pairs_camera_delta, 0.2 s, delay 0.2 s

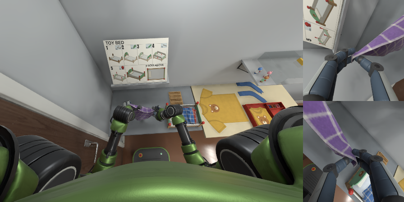R 31 71 853, -29 -19 94, 58 -81 1, 0, tips 0 -5 146, 12 5 147, -12 5 147. L -158 20 756, -20 -45 87, 33 81 49, 0, tips 0 4 146, 12 -4 147, -12 -5 146. Base. Camera 1063, 0 -47 -88

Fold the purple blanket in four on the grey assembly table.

R: position x=+4 y=+3 z=-32 rotation rx=+5.4 ry=+7.6 rz=-9.7 thumb thumb_x=+0 thumb_y=+17 thumb_z=-9 index index_x=+0 index_y=-14 index_z=-7 middle middle_x=+0 middle_y=-14 middle_z=-7 | L: position x=-14 y=+27 z=-1 rotation rx=-0.9 ry=+3.2 rz=+8.5 thumb thumb_x=+0 thumb_y=-18 thumb_z=-9 index index_x=+0 index_y=+15 index_z=-8 middle middle_x=+0 middle_y=+13 middle_z=-6 | base forward=+0 left=+0 turn_left=+0.0
